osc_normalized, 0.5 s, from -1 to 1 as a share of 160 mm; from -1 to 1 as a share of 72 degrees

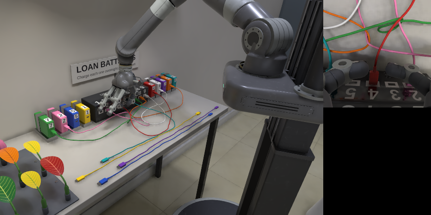R 583 -153 61, -3 9 -100, 41 91 7, 24, tips 0 -25 158, 30 125 157, 0 23 160, -30 125 156. Base. Camera 224 848 608, 16 -88 -46, -97 -22 8

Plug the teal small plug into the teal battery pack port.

[-0.132, 0.395, 0.212, -0.006, -0.007, 0.219, 0.70, 0.000, 0.000, 0.000, 0.000, 0.000, 0.000, 0.000, 0.000, 0.000, 0.000, 0.000, 0.000, 0.000, 0.000, 0.000]
